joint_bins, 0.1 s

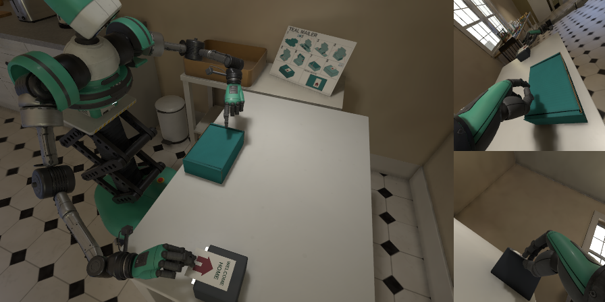R joints 33 33 4 57 137 -46 -107, 677 -409 827, 81 35 -47, 43 19 88, 0, tips 15 40 124, 24 54 126, 6 55 125, -10 40 62, -21 39 56. L joints 67 55 -53 98 97 -62 -36, 550 155 880, 6 -13 -99, -39 91 -14, 0, tips 33 -78 95, 28 -110 121, 5 -40 64, -10 -38 59, -22 -38 54. Torso joints 187. Base. Camera 867 -608 1476, -29 66 -69, 92 40 1

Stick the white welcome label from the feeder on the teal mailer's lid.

128 128 128 128 128 128 128 1 128 128 128 128 128 127 128 128 128 128 128 127 128 128 128 128 128 128 128 128 128 128 0 128 128 128 128 128 128 128 128 128 128 128 128 128 128 128 128 128 128 128
